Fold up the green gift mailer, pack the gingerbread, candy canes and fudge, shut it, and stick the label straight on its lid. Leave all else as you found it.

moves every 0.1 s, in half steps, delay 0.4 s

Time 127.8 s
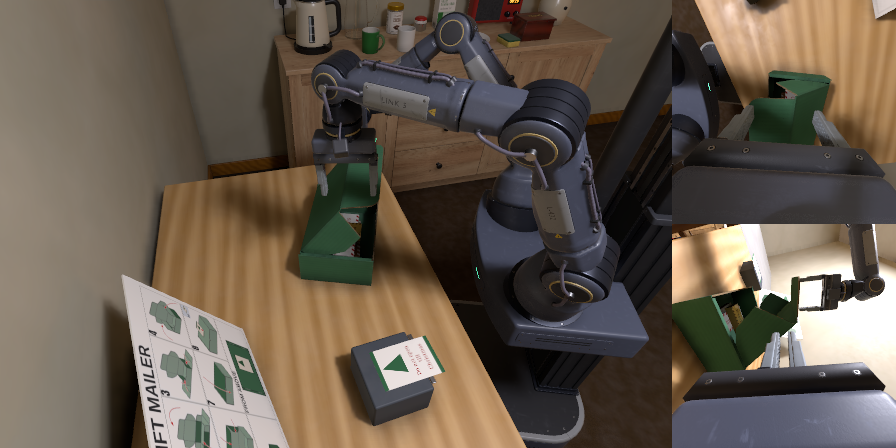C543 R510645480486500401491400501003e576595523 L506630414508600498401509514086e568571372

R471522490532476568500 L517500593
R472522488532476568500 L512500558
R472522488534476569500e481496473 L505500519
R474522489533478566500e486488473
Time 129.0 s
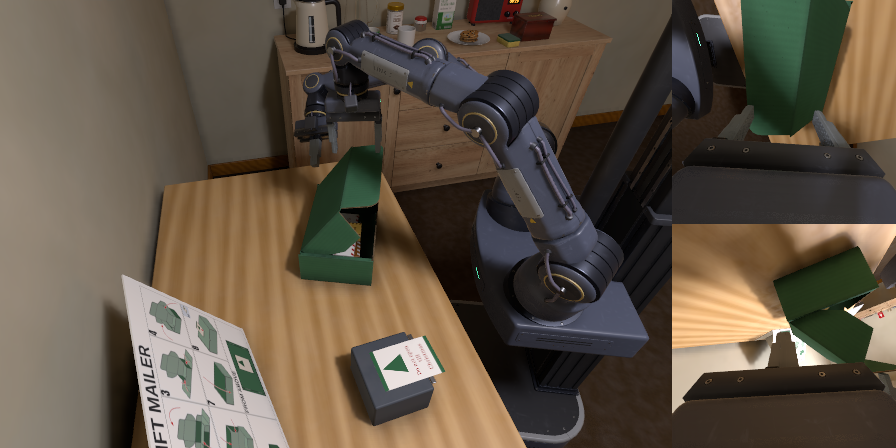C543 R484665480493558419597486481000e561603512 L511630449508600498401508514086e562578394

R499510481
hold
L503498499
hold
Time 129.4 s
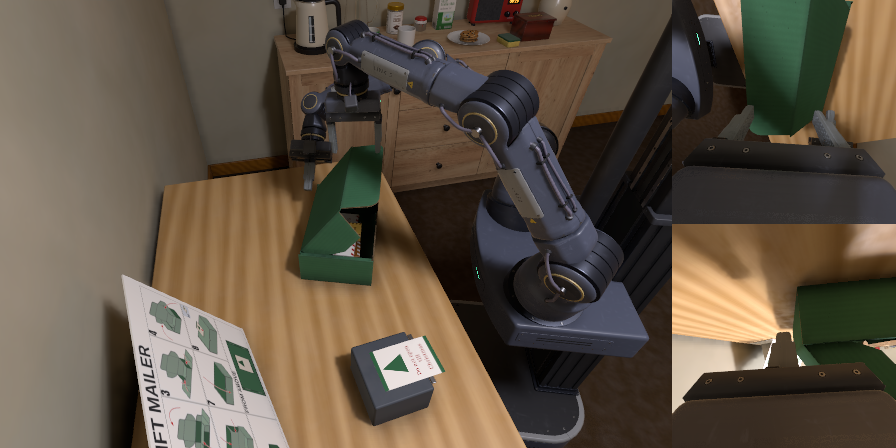C543 R480676465490562422599500486000e557605508 L511630449508600498401508514086e562578394

hold
hold
hold
hold
R516496489 L504530489
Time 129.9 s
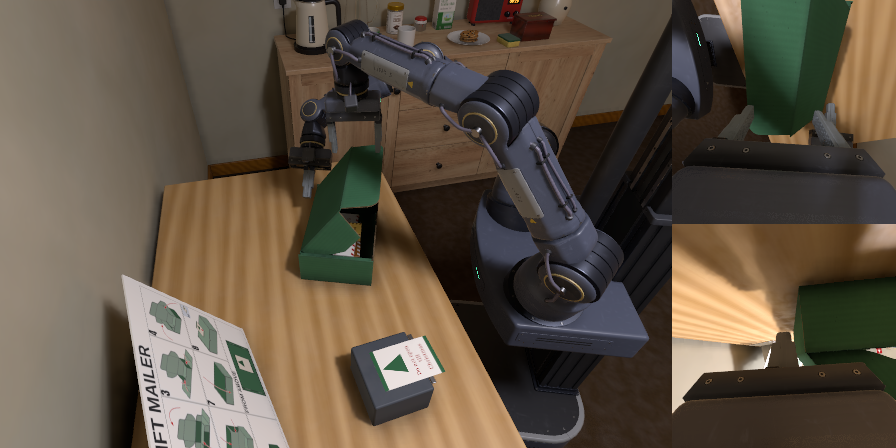C543 R480677464489562422599500486000e557605508 L511630449508600498401508514086e562578394

R528496479 L508562482
R522498483 L519568483
L529558489
R504500498 L529554494
L525556494e508494498
L509552496501500510500
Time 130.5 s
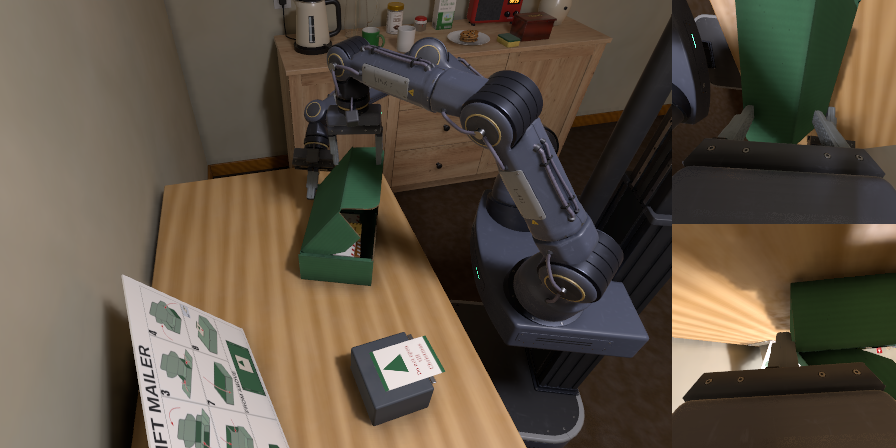C543 R484676462489562422599500486000e559602508 L513641446508600498401509514086e562576391

L493544500503500518500
L480532502504500521500
L473526503502500517500
L470522503501500505500
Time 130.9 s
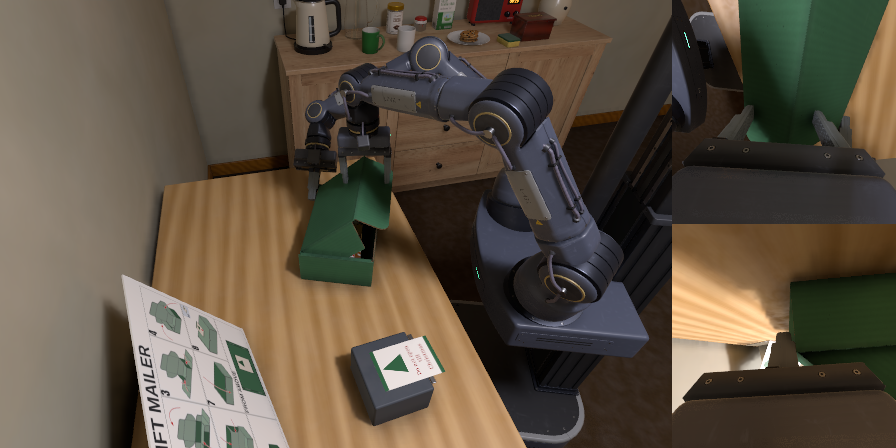C543 R484676462489562422599500486000e559602508 L518652446506600499401506514086e565574389

L468524502500500500500
L481530501501500510500
L497532498504500525500
L509530496507500536500
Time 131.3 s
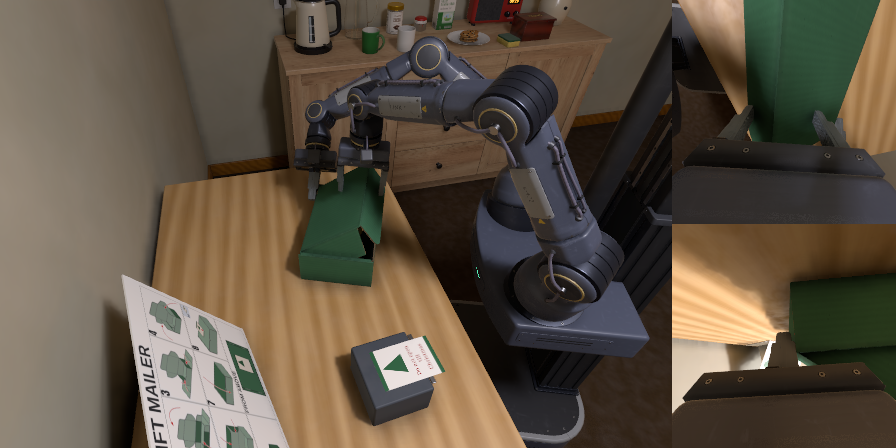C543 R484677462489562422599500486000e559602508 L513658447496600500401496514086e564575390

L518526497506500538500
L534506494502500524500
L549486492500500507497
L552478491499500497496
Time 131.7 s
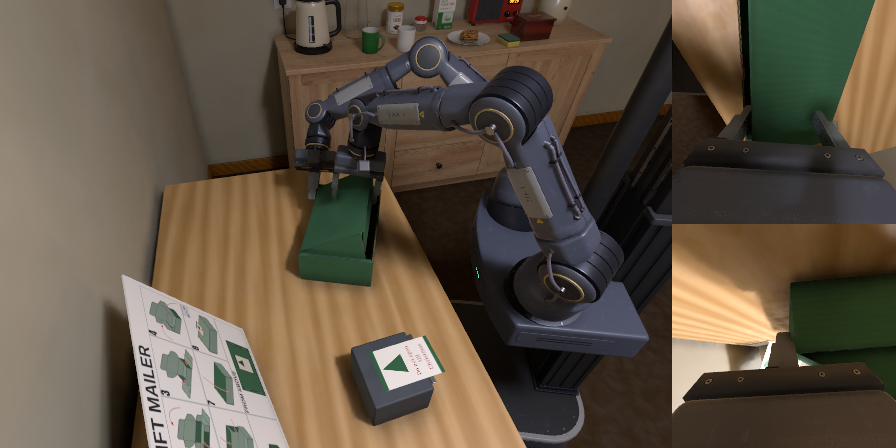C543 R484677462489562422599500486000e559602508 L511665447482598503403481514086e567573390

R499494502 L546484492499500490500
R486474520 L535504495497500485503
R477452542 L524522495496500479500
R485440556 L516532496496500475500
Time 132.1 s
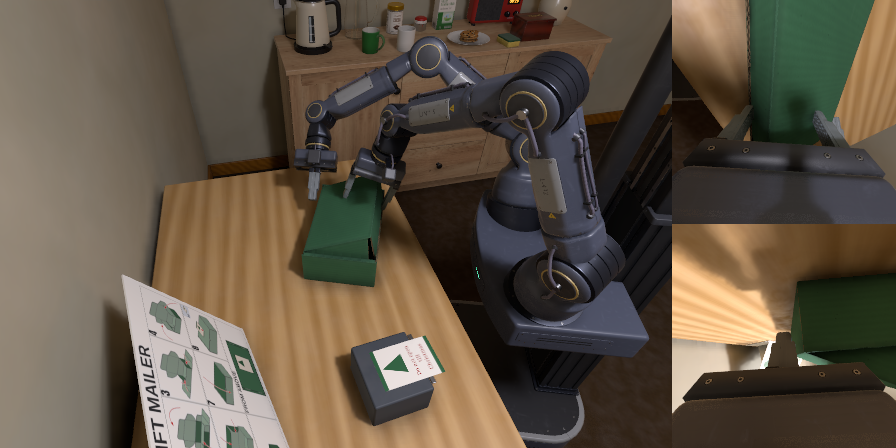C543 R484677462489562422599500486000e559602508 L518664446471596504405471513085e574569389

R504440560 L511532497498500476500
R515440565 L508526498498500480500
R520442565 L504520500497500485500
R522444562e518486513 L503516499499500490500
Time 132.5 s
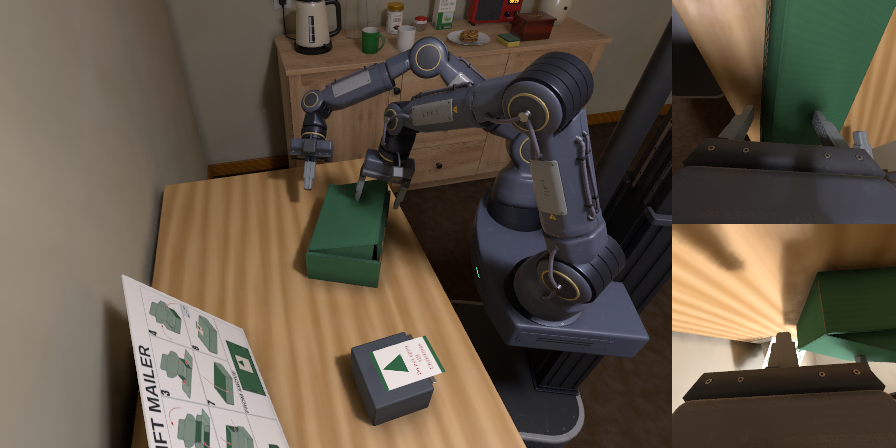C543 R481668469489562422599500486000e560602509 L525667445485599502402485514085e573570387

R523446560 L501512498
R515468534 L501508498
R506488513 L501498498
L501460498
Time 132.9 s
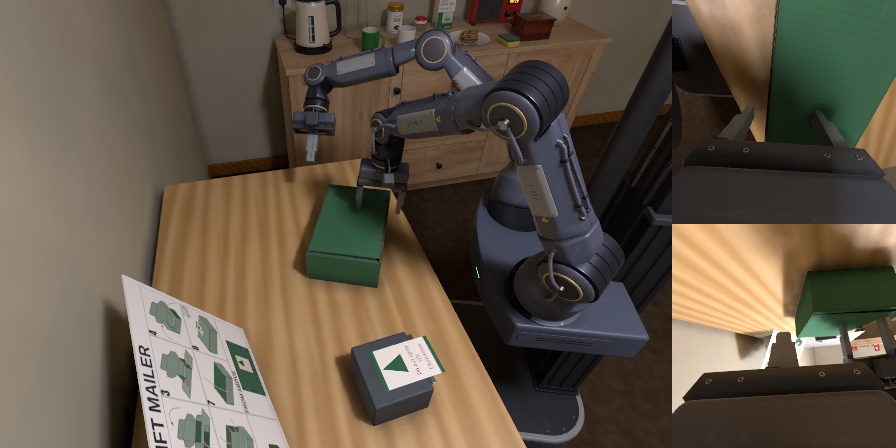C543 R484657482489562422599500486000e564599512 L526671445495600500401495514085e568572389

L501426498
L503436499
R502498497
hold
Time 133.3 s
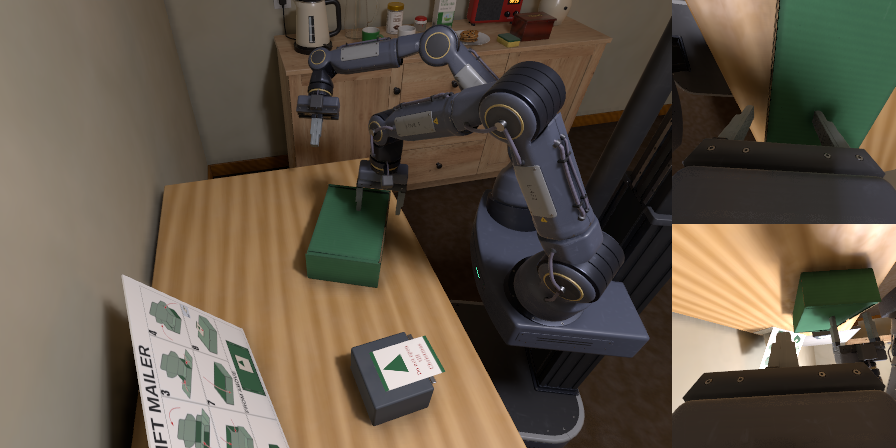C543 R486652489489562422599500486000e566597514 L526671444496600500401496514085e567573389

hold
B499501501
L501498498 B493504509
B482511523
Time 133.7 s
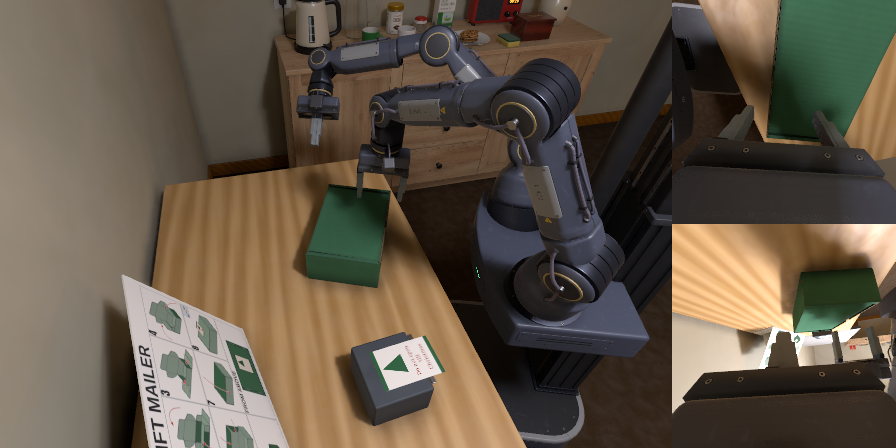C543 R486652488489562422599500486000e566597514 L526661445496600500401496514085e570571386

B469519538
B459524550
B452528559
B450529561
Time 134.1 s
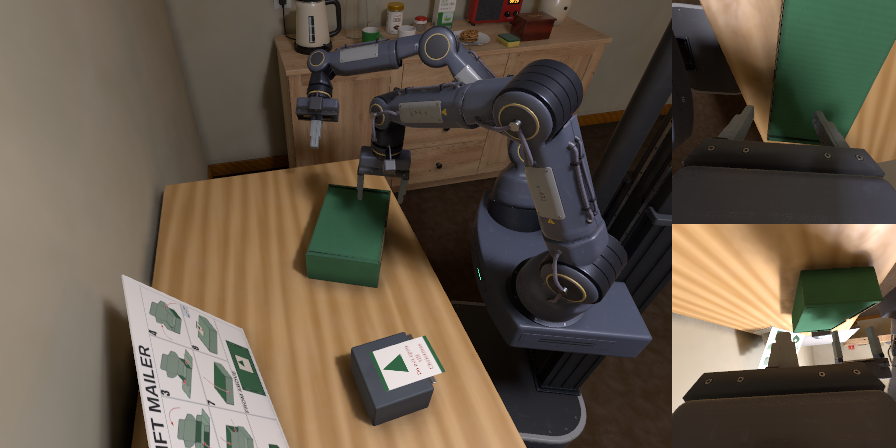C543 R486652485491562422599499488000e566597513 L527661442497600500401497512085e571571385

B451528560
B456525554
B467519541
B479513527
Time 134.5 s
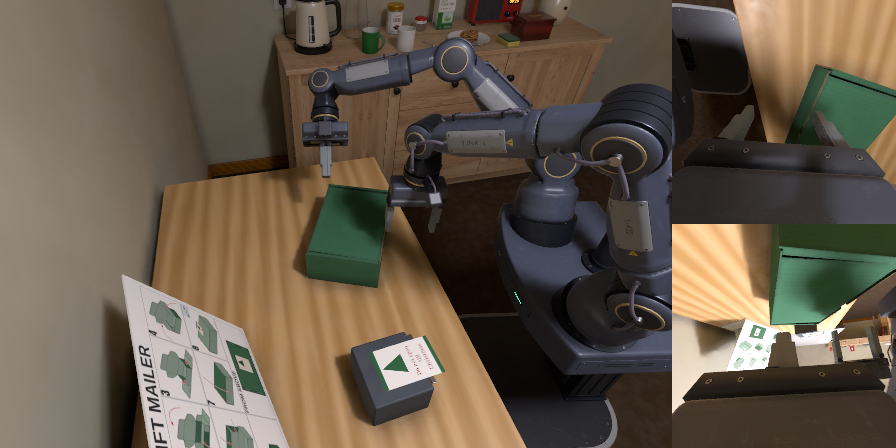C543 R497652443504562421600500505000e571597484 L545661408496600500400496495085e600570359

hold
hold
hold
hold
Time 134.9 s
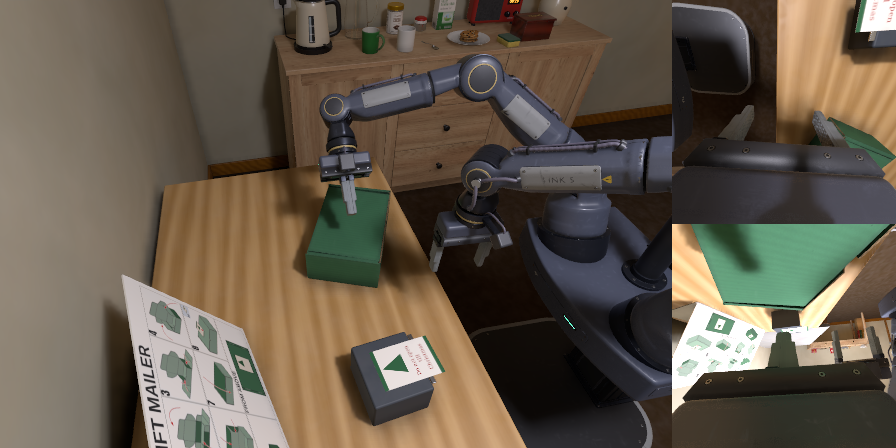C543 R510652415514562423598500518000e577597466 L562661387496600500402496482085e622571346

hold
hold
hold
R522502471507506516533 L509496461500484500500
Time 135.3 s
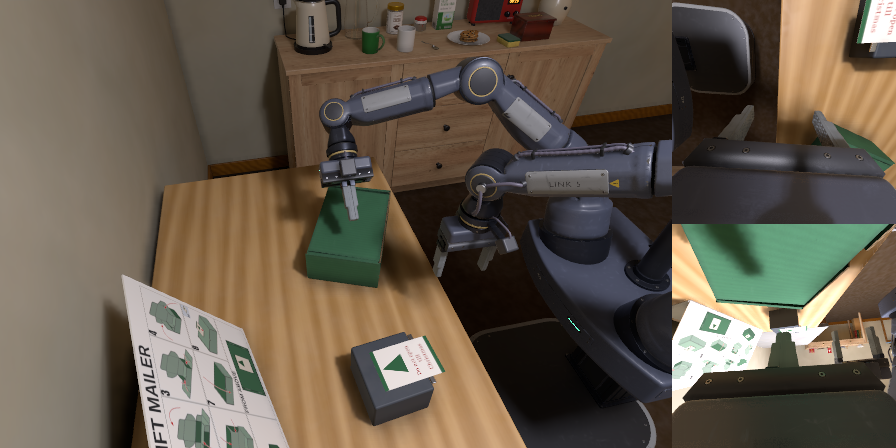C543 R509652415515562423598499518000e577597465 L561661387497600499402496482085e622571345

R542504444511510532500 L516492421501466498500
R558502429515512541500 L522488399503458499500
R556506428517514542500 L521488397501454498500
R557506427517516542500 L522488392501452498500
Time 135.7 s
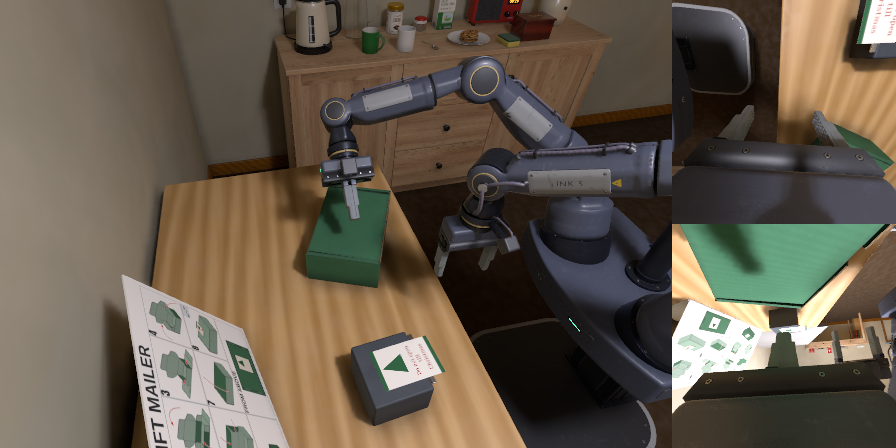C543 R511653413511563423599503517000e580593465 L562661384497600499403496477085e624570344

R556508428517516542500 L522490395501454498500
R556508428517516542500 L522490395501454498500
R556508428517514542500 L521490394500454500500
R552506435516514540500 L518490402500458500500
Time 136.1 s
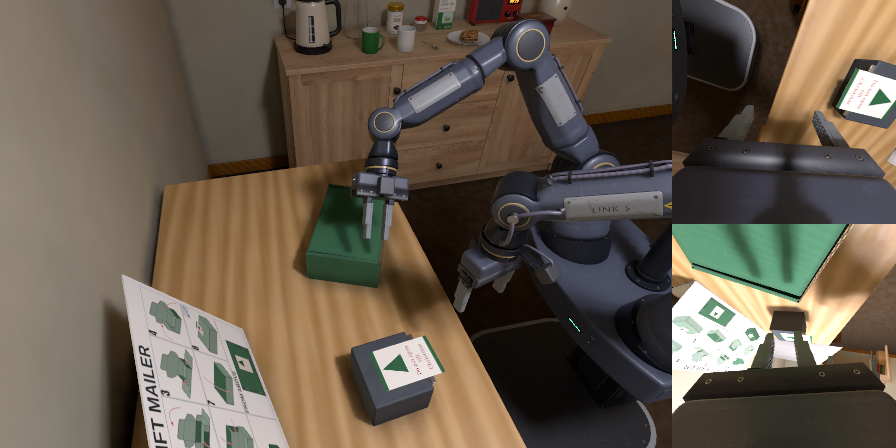C543 R523654397483571431594532509033e598576464 L566658362498600499416498446085e633567334

R545506443514512536500 L517490415501462498500
R542504444510512534500 L517492420499464497500
R545506439512512535500e540482396 L517492412499462497500
R550504434514512539500 L519490409500460500500
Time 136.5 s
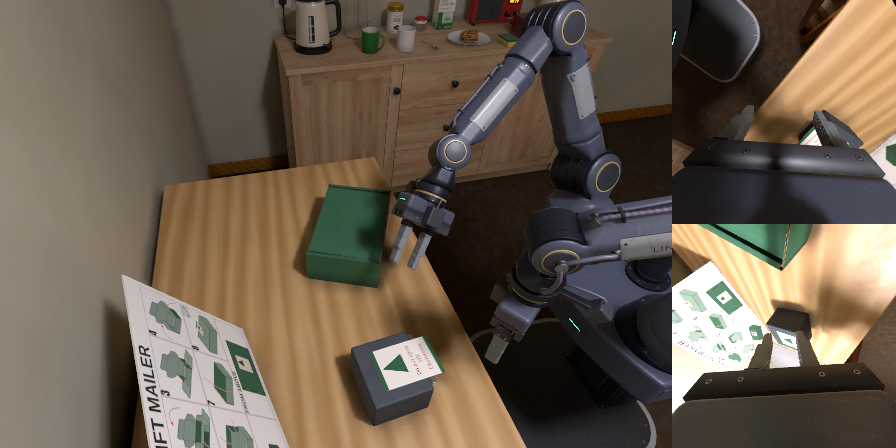C543 R534656382454569444581558505033e609569457 L570657339498600500438499421085e641565327

R552508431516514540500 L514492436500472500500
R553506429515514541500 L506496478
R555506430516516544500e567532358
R555506430516516544500
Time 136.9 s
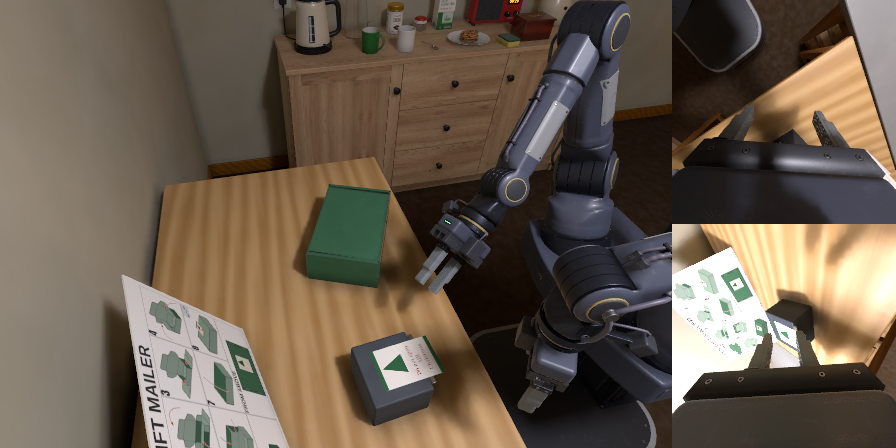C543 R544658370433558454564577505033e618565436 L574655321500600500463500407085e646565323

R540504452511510529500
R517500482505504512500
hold
R501500503 L501498503
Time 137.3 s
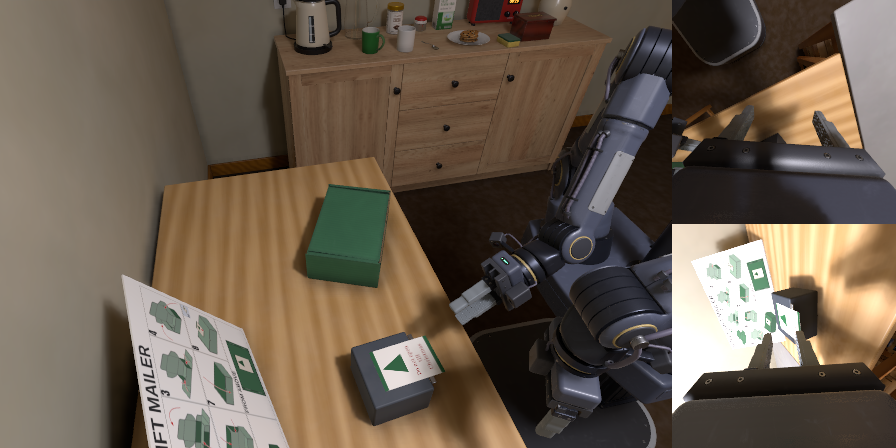C543 R555659354413538469537592510033e632571406 L574655318500600500467500406085e647565322

hold
hold
hold
R502500504
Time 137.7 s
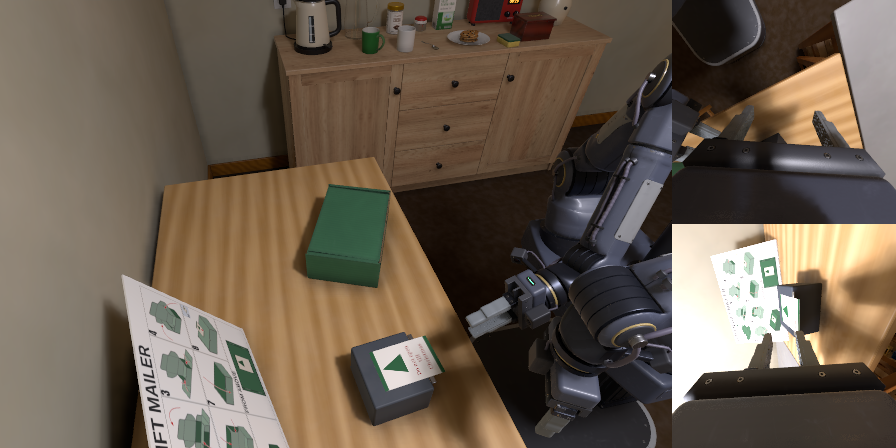C543 R557660352410534471532594511033e635573402 L574655318500600500467500406085e646565322

hold
hold
hold
R486528501495500513496
R468556500491500527493
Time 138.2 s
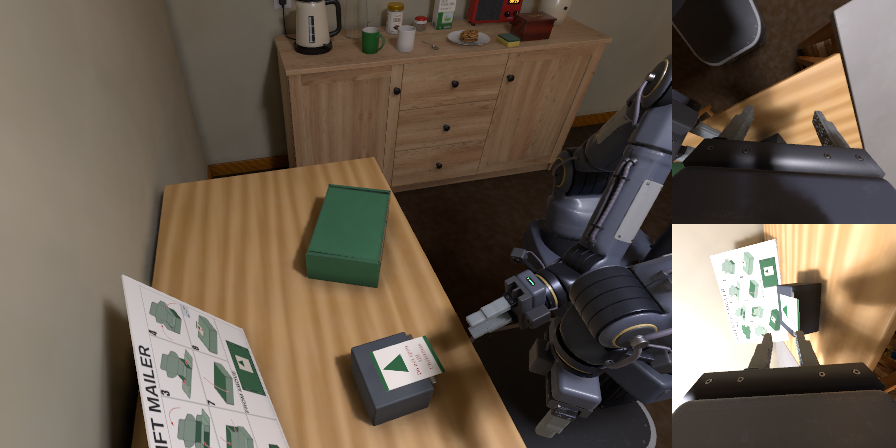C543 R557660352411534471533594511033e635573402 L574655317500600500467500406085e647565322

R452564491492498525500
R445546486494498515489
R451526489
R463510492499500502500
R474502494
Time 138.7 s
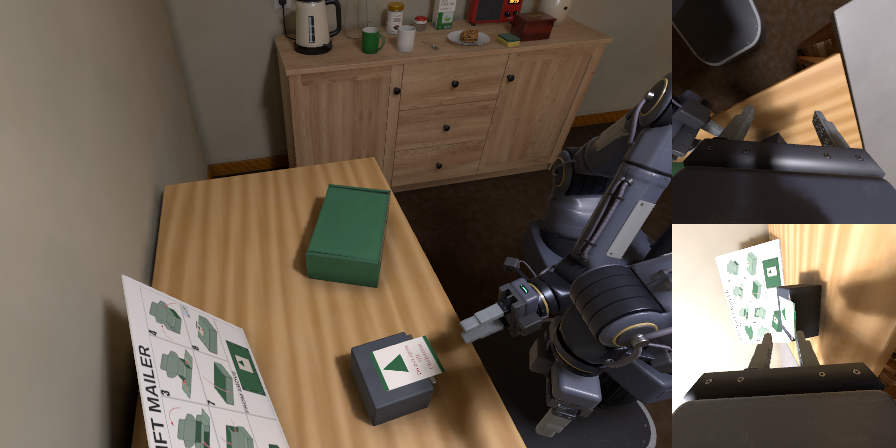C543 R554666352408525471523597508033e632581392 L574655318500600500467500406085e647565322

R480500495
R490498497
hold
hold
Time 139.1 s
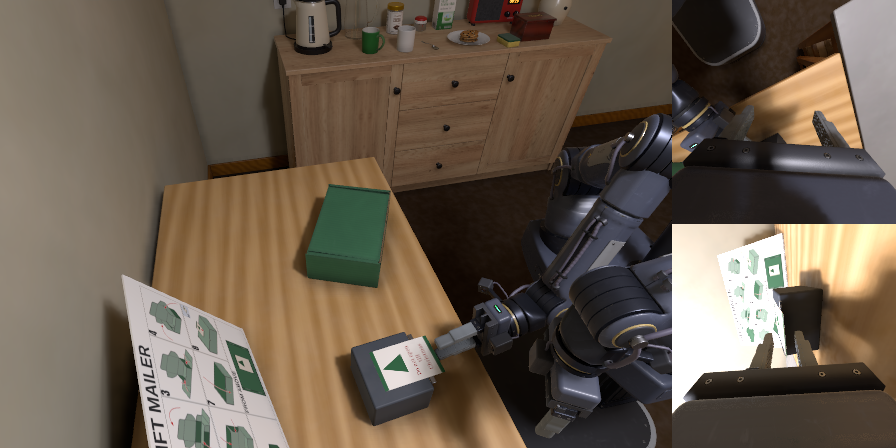C543 R543673348406518469517598505022e624591384 L574655317500600500467500406085e647565322

R501498503500500500478
R501498503
hold
hold
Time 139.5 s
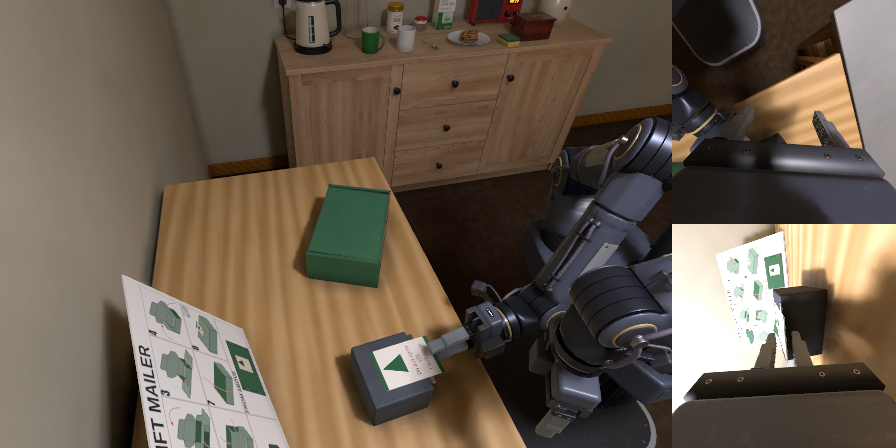C543 R541673348406518469517598506022e623591384 L574655317500600500467500406085e647565322

hold
hold
R503504502
R509504505
R515500506
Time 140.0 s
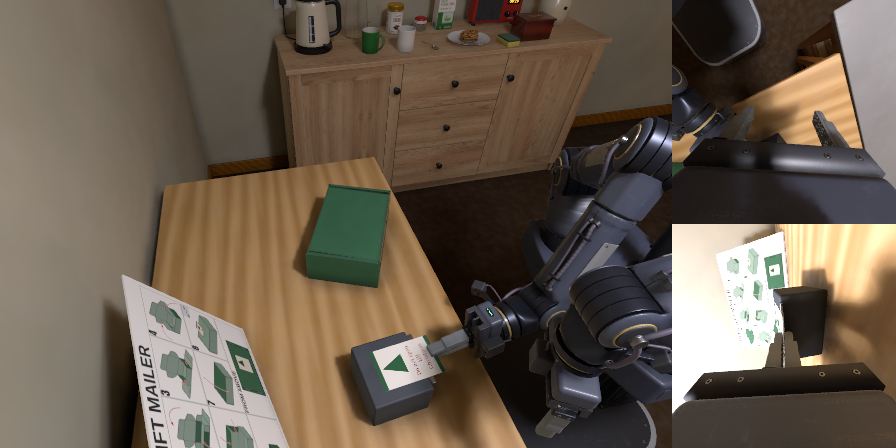C543 R540672348406517469516599505000e623591384 L574654317500600500467500406085e647565322

R529492510
R545482515
R548464517
R550450518
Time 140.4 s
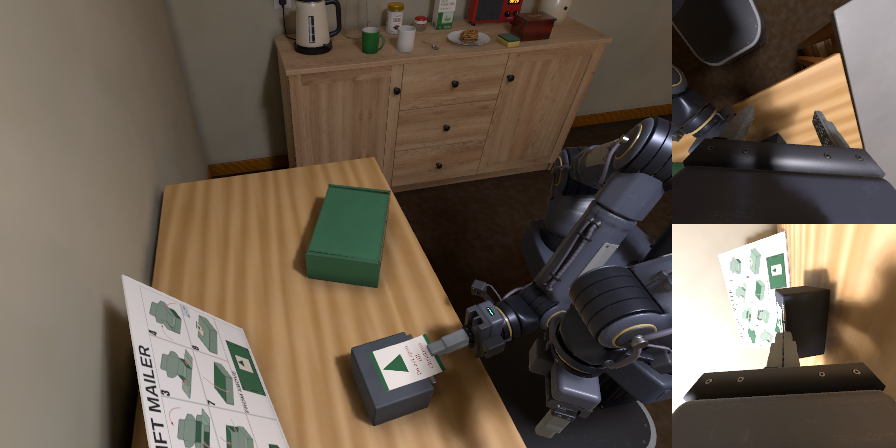C543 R540672348406516469516599505000e623591384 L574655317500600500467500406085e647565322

R552438519
R548436517
R531458511
R510486506
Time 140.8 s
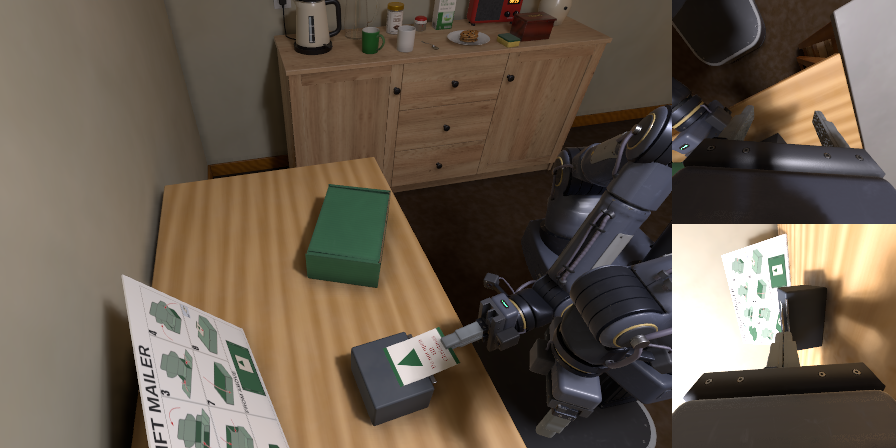C543 R548668350406517469516598506000e628586387 L575654317500600500467500406085e647565322

hold
hold
R502458501
R502426501
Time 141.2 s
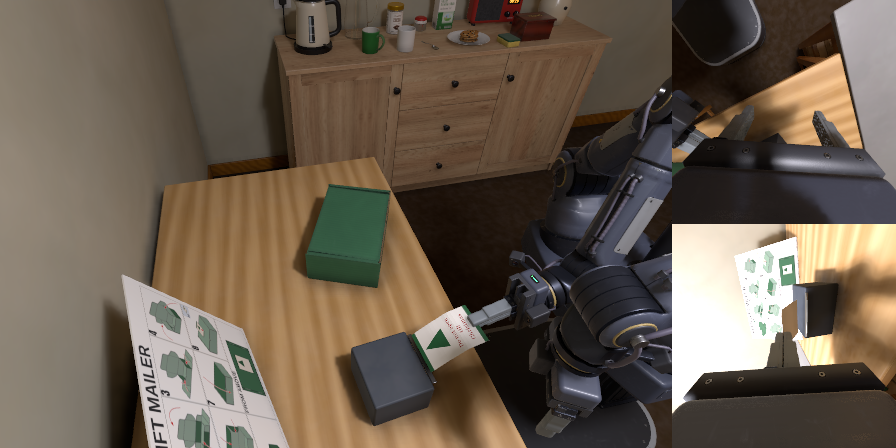C543 R558657353407518469517598506000e637576396 L575654318500600500467500406085e646565322

R502444504
hold
hold
hold
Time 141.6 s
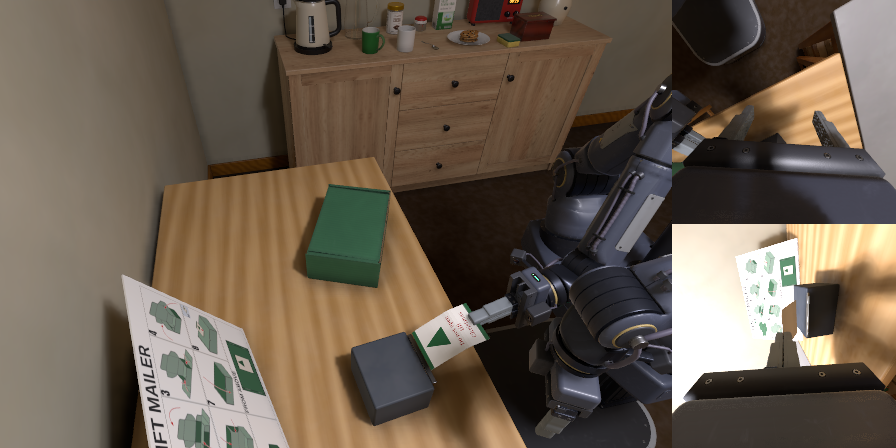C543 R557654353406518469517598506000e638575399 L574655317500600500467500406085e647565322

B501499499
R502498501 B506495491
B514486475
B524475457
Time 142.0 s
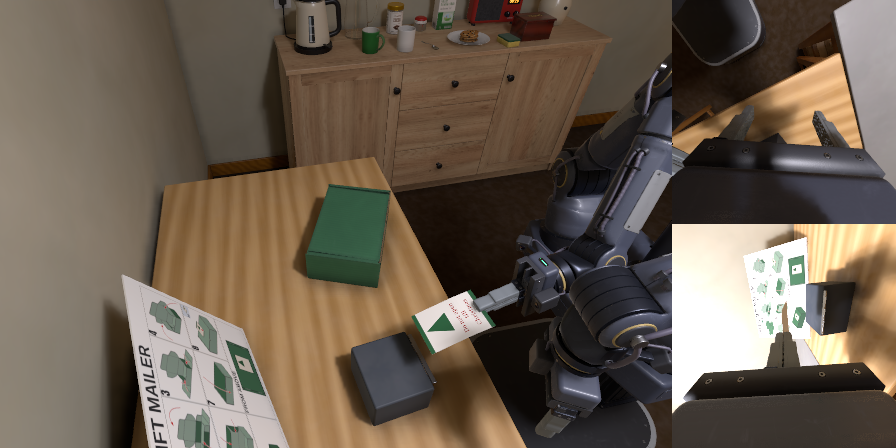C543 R557647353407518469517598506000e639571405 L574655317500600500467500406085e647565322

B531467444
R497500505 B536462436
B536461435
B533465440
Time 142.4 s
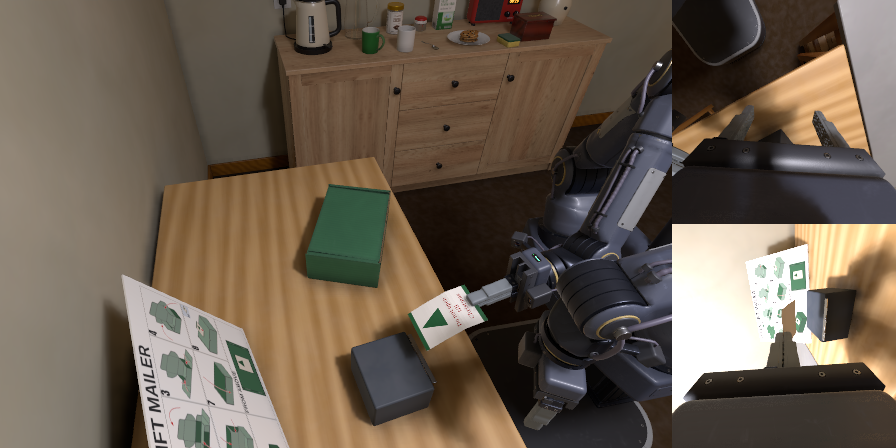C543 R553647358405518473517598505000e636571407 L569654322500600501464500407085e641565325

B528471450
B520480465
B509491483
hold
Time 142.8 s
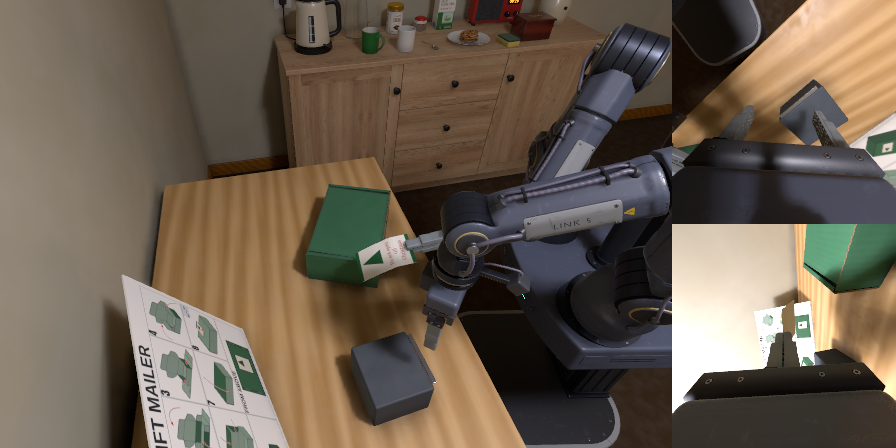C543 R530647394402518490518598502000e622571426 L539655355500600500448500415085e611565344

hold
hold
hold
hold
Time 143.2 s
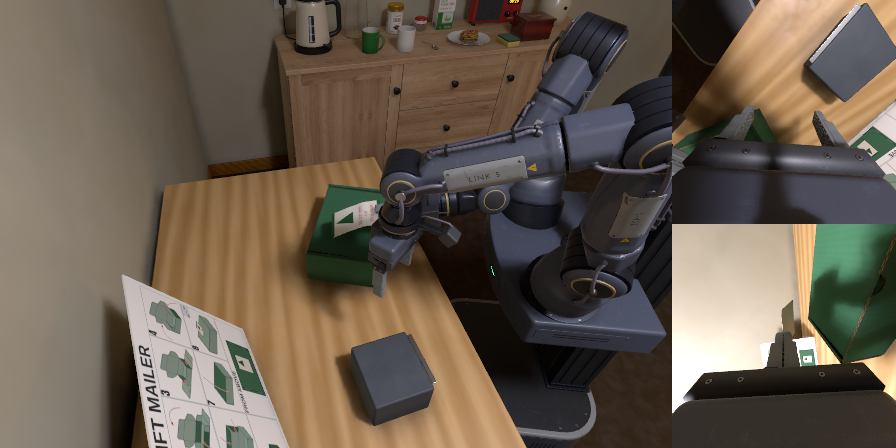C543 R521647416402518501518598500000e615571439 L526654377500600500439500421085e596565358

hold
R499512530500506500500 L481492536500490500460
R495524560500514500500 L458488571500480500460
R490532576500516500500 L447486587500476500460
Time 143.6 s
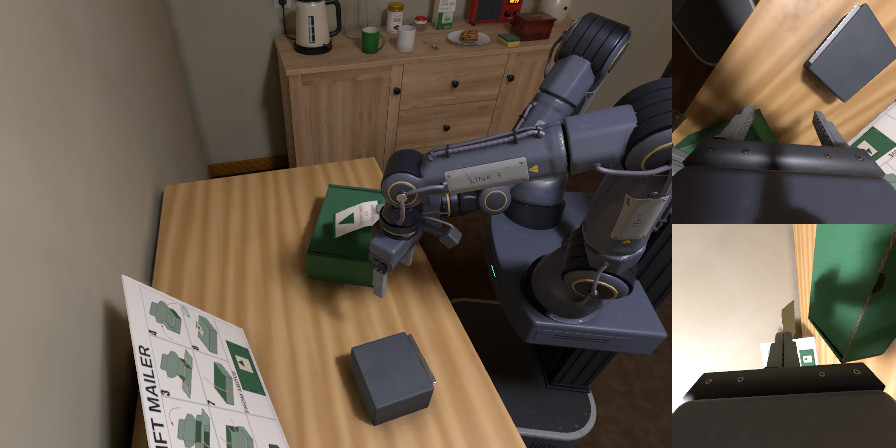C543 R521647416402518501518598500000e615571438 L526655376500600500439500421085e596565358

R492530572500516500500 L450486582500476500500
R495530571499516502500 L451484583499476502500
R497528565499516502500 L451484583499476502469
R497516540 L451486583502476501500
